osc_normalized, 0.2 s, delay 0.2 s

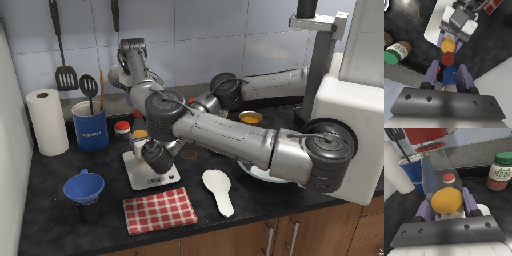R 651 17 119, 79 -61 -10, -61 -79 1, 54. L 648 20 268, 0 0 -100, 40 92 0, 40. Base. Camera 26 929 849, 36 -77 -54, -90 -43 1

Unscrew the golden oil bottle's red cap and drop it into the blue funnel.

[0.000, 0.000, 0.000, 0.000, 0.000, 0.000, -0.05, -0.002, -0.001, -0.093, 0.000, 0.000, 0.000, 0.15, 0.000, 0.000, 0.000]
